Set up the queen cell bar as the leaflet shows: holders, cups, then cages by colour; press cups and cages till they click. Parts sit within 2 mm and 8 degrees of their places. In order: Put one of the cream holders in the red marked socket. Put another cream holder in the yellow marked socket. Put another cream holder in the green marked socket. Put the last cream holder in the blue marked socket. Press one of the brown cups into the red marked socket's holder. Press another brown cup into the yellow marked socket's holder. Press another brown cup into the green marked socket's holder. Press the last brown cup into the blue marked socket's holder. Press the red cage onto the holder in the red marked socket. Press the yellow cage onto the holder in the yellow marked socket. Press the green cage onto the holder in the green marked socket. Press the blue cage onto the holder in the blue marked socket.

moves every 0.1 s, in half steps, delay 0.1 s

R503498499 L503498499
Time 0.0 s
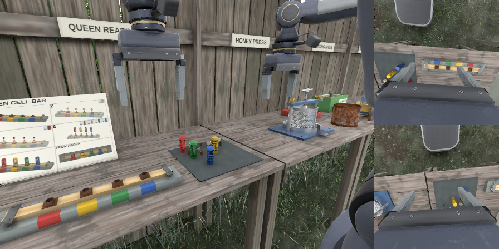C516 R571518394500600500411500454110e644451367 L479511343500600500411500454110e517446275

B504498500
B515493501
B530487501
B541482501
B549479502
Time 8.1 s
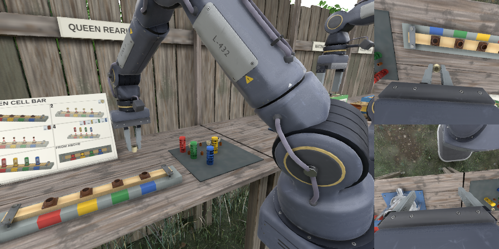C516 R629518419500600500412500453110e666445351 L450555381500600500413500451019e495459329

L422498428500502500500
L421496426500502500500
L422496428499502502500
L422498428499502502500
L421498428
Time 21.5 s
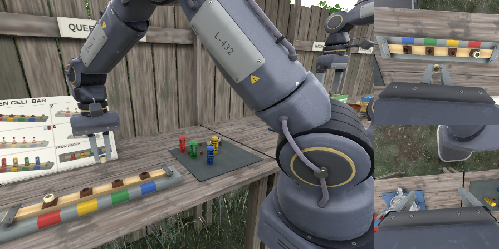C516 R628518419500600500412500453110e665445351 L433554362500600500410500456019e492461323

L471542461e472526489
L486538479
L495528490
L501516498
L503510499
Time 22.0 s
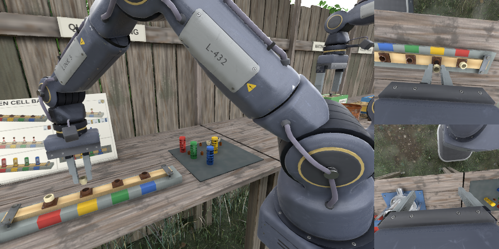C516 R628518419500600500412500453110e665445351 L426564352501600500411500454019e486466321

L503506499
L503502499
hold
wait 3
L504498501
hold
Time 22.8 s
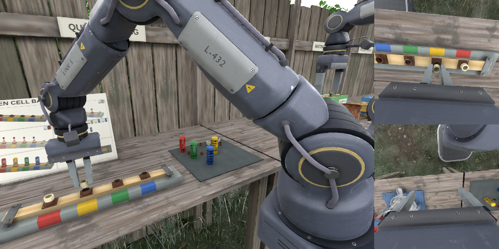C516 R628518419500600500412500453110e665445351 L426566352500600500411500454019e485467321

hold
hold
L504502495
L506506494
L504508495
L503508497
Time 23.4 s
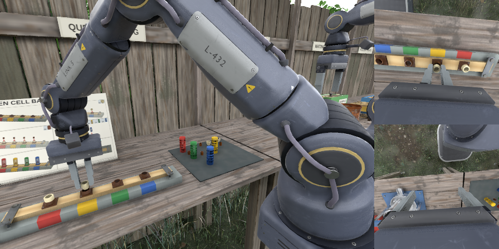C516 R628518419500600500412500453110e665445351 L426567352500600500411500454019e485467321

L503508499
L503508499
L503508499
L503506499
hold
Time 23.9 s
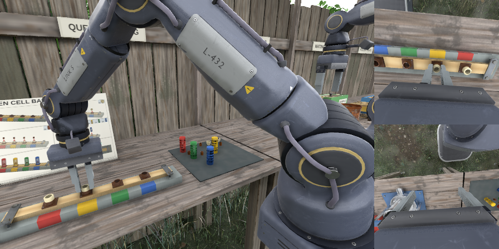C516 R628518419500600500412500453110e665445351 L426570352500600500411500454019e484468321

L502502501
hold
hold
L503498499
hold
hold
hold
L503498499500500500510
L503498499500500500509
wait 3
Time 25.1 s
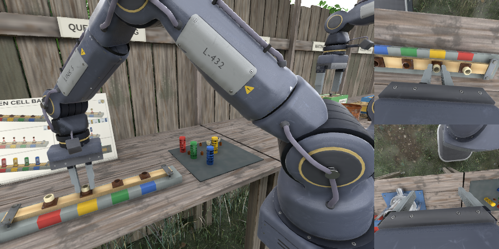C516 R628518419500600500412500453110e665445351 L426570352500600500411500454028e484468321

hold
L500492500500500500512
L502476501
L510460508
L526446523502498501500
L544444540500496500500
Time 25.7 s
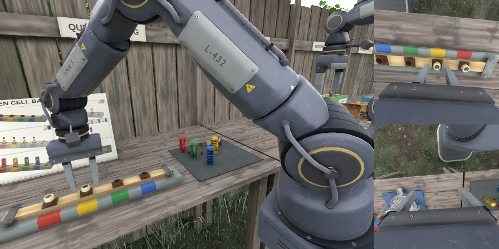C516 R628518419500600500412500453110e665445351 L427566352500600500411500454040e486466321

L561460558500494500500
L572480570500492500500
L575494573500492500500
L574498575500490500500
L576500575500488500500
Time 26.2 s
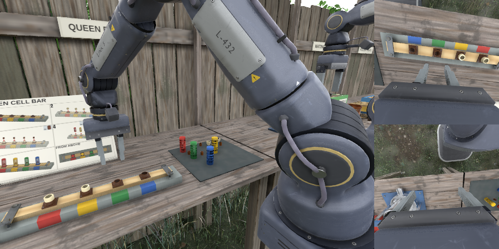C516 R628518419500600500412500453110e665445351 L443557368500600500414500449040e494459324

L577500574500488500500
L575500573500486500500
L574500575500484500500
L575500573500484500500
L575500573503484499500
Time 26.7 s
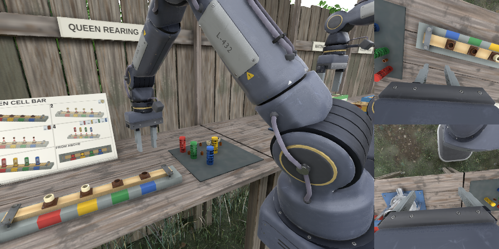C516 R629518419500600500412500453110e665445351 L463558389500600499421499438040e499457334

L577500574503484499500
L573500572500484500500
L576500575500484500500
L576502575500484500500
L576500575502486501500
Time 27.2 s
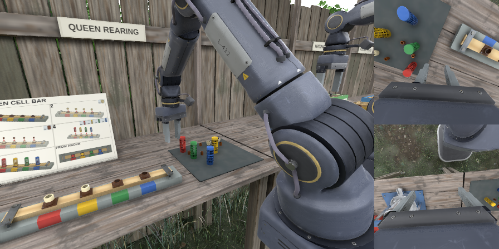C516 R629518419500600500412500453110e666445351 L483558410500600499431500427040e505458347

L574500575502486501500
L574500575501488498500
L576502575501488498500
L577502574500490500500
L573508572502492501500e532532557
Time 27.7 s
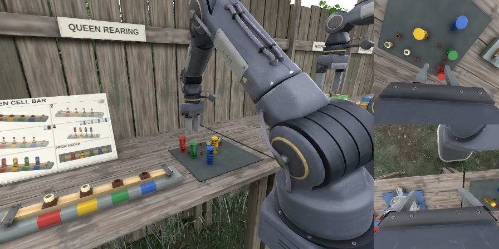C516 R629518419500600500412500453110e666445351 L504559431500600499441500419040e514463362

L568520569502494501500
L557536557500494500500
L541546536
L520546517
L506534506
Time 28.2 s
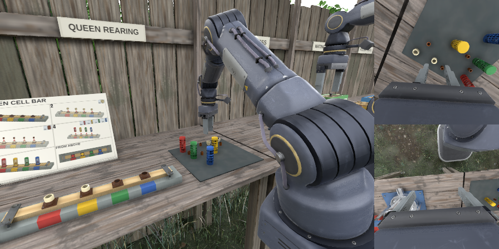C516 R629518419500600500412500453110e666445351 L521566447500600499446499416040e522473377

L500518500
L499508497
L499504497
L499502497
hold
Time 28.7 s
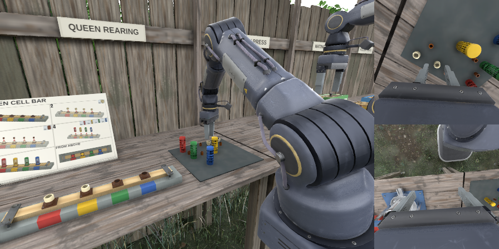C516 R629518419500600500412500453110e666445351 L522572448500600499446499416040e522476379

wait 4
L499498497
hold
hold
L499500496
hold
L499504497
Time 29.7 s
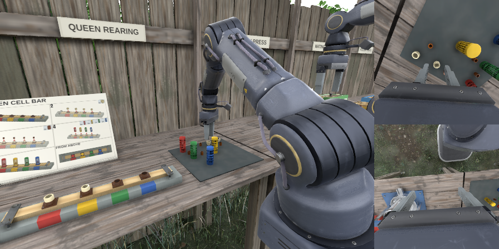C516 R629518419500600500412500453110e666445351 L521572448500600499446500416040e522476379

L496518499
L494528500
L496528499
L499518497
L499510496
